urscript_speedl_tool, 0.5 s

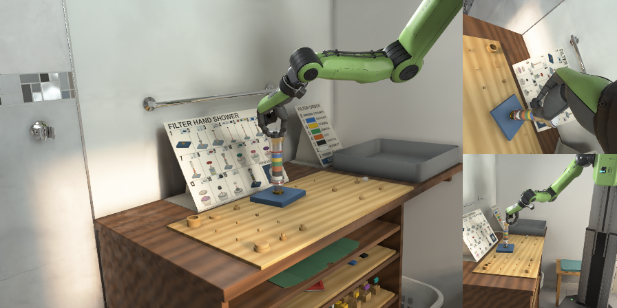R 111 191 1156, 14 92 38, -94 0 35, 11, tips 15 28 124, 15 63 125, 6 45 62, -10 43 56. Base. Camera 427, -1 21 98, 100 6 0

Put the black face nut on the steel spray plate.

speedl(in_tool([-0.109, 0.009, -0.022, 0.36, 0.00, 0.80]), a=5)
rq_move(255)
set_thumb([0.000, 0.000, 0.000])
set_index([0.000, 0.000, 0.000])
set_middle([0.000, 0.000, 0.000])
set_ring([0.000, 0.000, 0.000])
set_base([0.000, 0.000, 0.000])
